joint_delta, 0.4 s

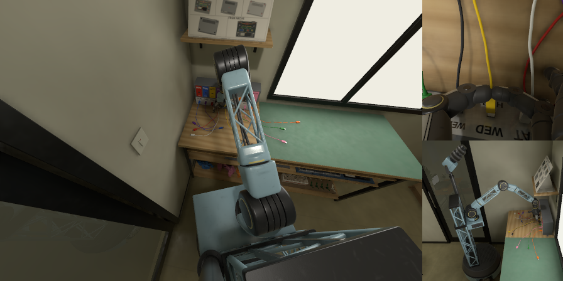R joints -3 57 -15 77 8 44 -81, 876 -113 812, 5 -12 -99, 33 94 -10, 0, tips 0 -13 158, 30 91 177, 0 7 160, -30 93 177. Torso joints 486. Base. Camera 11 188 1626, 56 -12 -82, -21 -98 0

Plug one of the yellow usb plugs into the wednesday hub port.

R495499495502497486506500t500505497i500500500m500489494r500500500 B500500500
